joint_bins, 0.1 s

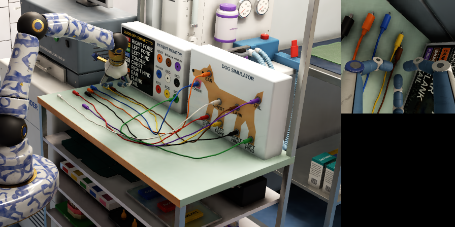R joints -43 25 -45 96 57 59 -26, 578 195 43, 27 50 -82, 96 -5 29, 22, tips 0 -19 133, 16 9 133, -17 9 132. Torso joints 369. Base. Camera -543 -1580 842, 57 72 -40, 80 -60 5

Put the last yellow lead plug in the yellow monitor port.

129 130 129 127 129 129 127 39 128 128 128 128 128 128 128 128 128 128 128 128 128
